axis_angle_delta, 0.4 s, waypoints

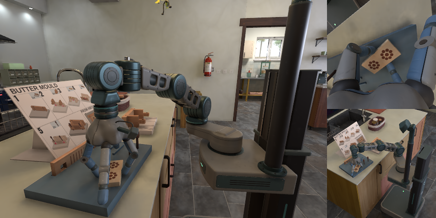R 464 323 43, 0 0 -100, 97 24 0, 50, tips 0 -35 157, 124 0 138, 0 35 157, -124 0 138. Base. Camera 283 723 323, 8 -97 -24, -100 -8 0

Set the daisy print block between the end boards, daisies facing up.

position: -0.1 -0.1 1.3; gripper: 3.2; thumb: 0.0 2.1 -0.9; index: -1.0 0.0 0.9; middle: 0.0 -3.2 -1.5; ring: 1.0 0.0 0.9
base: 0.0 0.0 0.0
